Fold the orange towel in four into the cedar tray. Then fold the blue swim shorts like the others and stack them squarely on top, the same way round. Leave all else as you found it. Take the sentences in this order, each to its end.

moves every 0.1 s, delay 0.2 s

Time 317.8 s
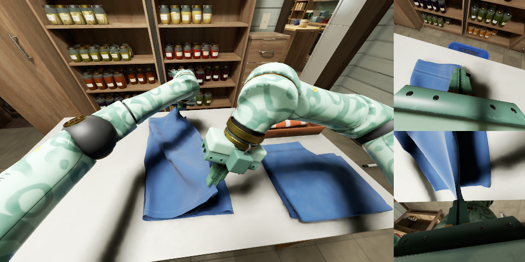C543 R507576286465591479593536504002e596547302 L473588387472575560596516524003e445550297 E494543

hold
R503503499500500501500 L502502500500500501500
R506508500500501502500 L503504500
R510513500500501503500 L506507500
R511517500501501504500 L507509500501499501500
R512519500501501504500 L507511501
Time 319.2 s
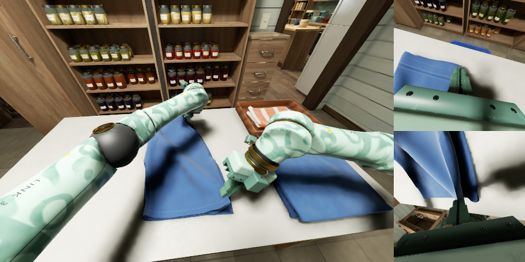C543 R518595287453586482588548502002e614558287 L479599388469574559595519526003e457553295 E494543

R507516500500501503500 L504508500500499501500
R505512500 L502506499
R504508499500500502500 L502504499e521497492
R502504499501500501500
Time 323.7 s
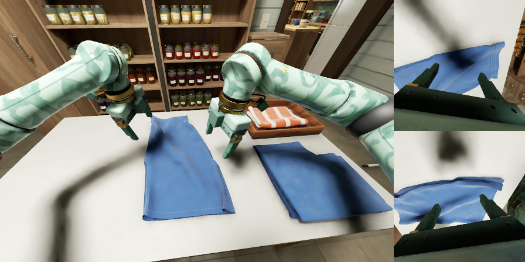C543 R513578318484599498541504409093e591542305 L450578337506598517522482596093e395546283 E494543

R499500501500501499503 L499500498499499499503
R500499499
R500499499
hold
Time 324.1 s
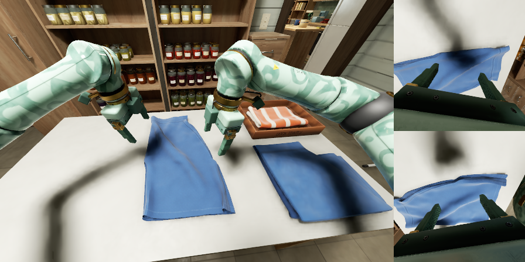C543 R512578321486599498536503407096e588541306 L449578334509598515516484597096e393546281 E494543

hold
hold
R496504503500502500500 L503504495499498500500
R492509507500504500500 L506509490497495499500
R489515511499507499500 L508515485495493498500
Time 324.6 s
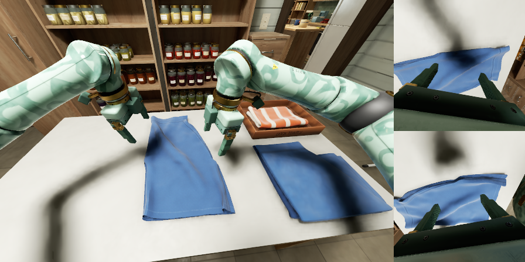C543 R511578321486599498535503407096e588541306 L449578334509598515515484598096e393546281 E494543

R487520513499509498500 L510519483494491498500
R486523513500510498500 L510522483494490498500
R488524511500510498503 L509524484493490497500e500515498
R491524507500510498500 L507524487493490497500
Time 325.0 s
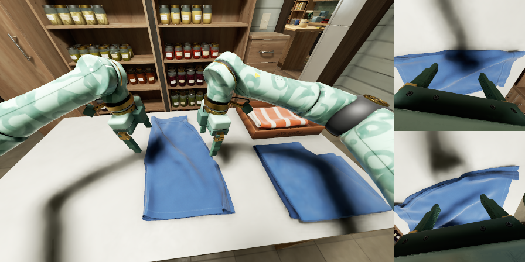C543 R507584325488599498527501404096e583544308 L452584329510599510506489599096e392548281 E494543

R493525504500509498500 L506525491494491497500
R495526502500506499500 L505526494496494498500
R498527500 L503526495
R499525498 L502525497
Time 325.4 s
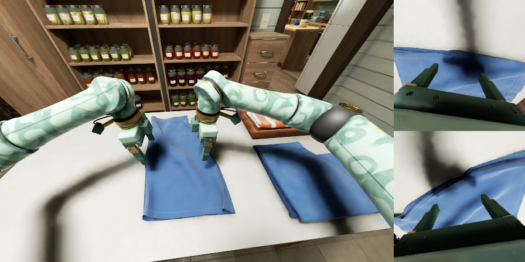C543 R503596328491600499512500401099e577549309 L455596323513599502490499600096e392554280 E494543

R499522497 L501522498
R500517497 L501517498
R500512497 L501512499
R500505498
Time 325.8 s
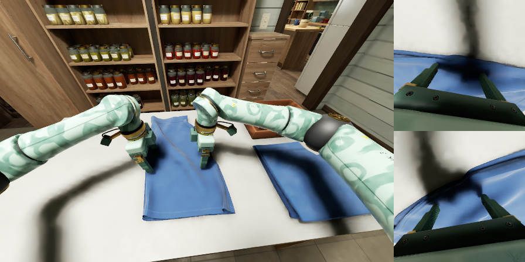C543 R502606328491600499511500401099e577556308 L456606322514599501489500599096e393560278 E494543

L500501500
R500500499500500500497
R501500500500500500496
hold
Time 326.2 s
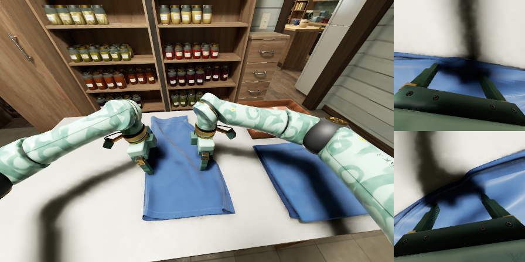C543 R502608327491600499511500401099e577558307 L456608322514599501490500599096e393562278 E494543

R500499500500500500503
hold
R500499499
hold
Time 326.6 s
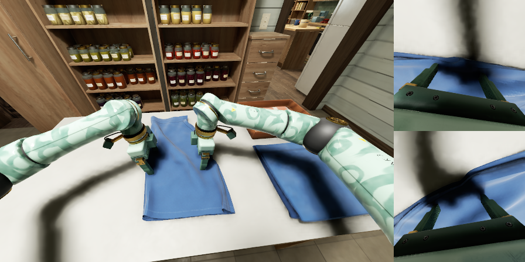C543 R502608327491600499511500401098e577558307 L456608322514599501489500599096e393563278 E494543

hold
R500500499 L500501499
R500502500 L500502499
R500503500 L500503499
R500503499 L500503500
R500503499 L500503500
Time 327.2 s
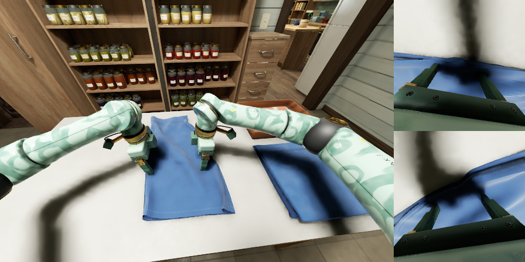C543 R502609327491600499511500401098e577558307 L456609322514599501489500599096e393563278 E494543

R500504500 L501503499
hold
R500503499 L500503500
L500503500
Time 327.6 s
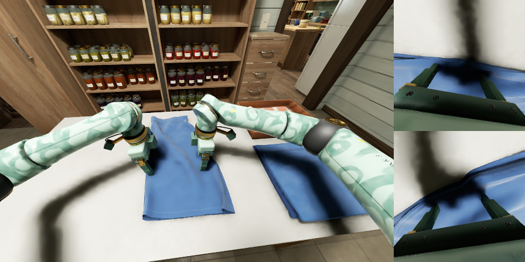C543 R502609328491600499511500401098e577559307 L456610323514599502489500599096e393564278 E494543

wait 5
R500503500500500500490 L500503500499500500492
R500503500500500500490
hold
hold
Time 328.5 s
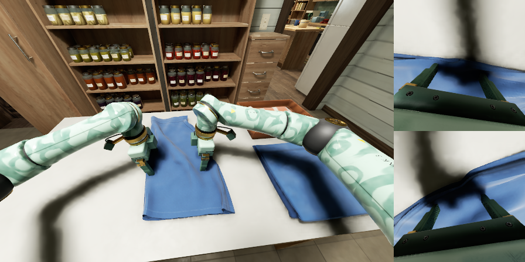C543 R502609328491600499511500401089e577559307 L456610323514599502489500599095e393564278 E494543

R500503500500500500490 L500503499500500500490
R500503500500500500490 L500503499499500500490
hold
hold
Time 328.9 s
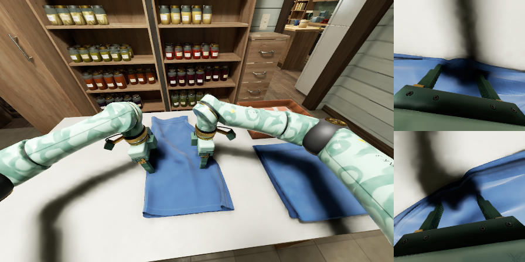C543 R502609328491600499511500401079e577559307 L456610323513599502489500599080e393564278 E494543

R500503499500500500493 L500503499500500500492
hold
hold
R500503500
